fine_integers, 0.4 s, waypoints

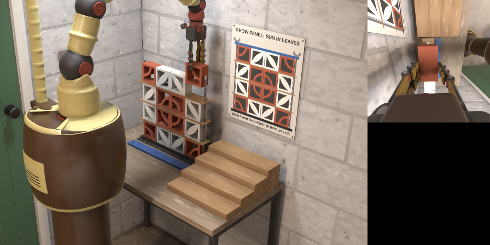R 676 24 504, 0 0 -100, -100 -8 0, 48. Base. Camera -917 -1638 1255, 61 67 -41, 74 -67 1
67644,2363,50360,23047,-21272,17,4845,0,0,0

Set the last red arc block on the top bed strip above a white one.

67625,2308,47171,23027,-21260,23,3760,23,-7,0
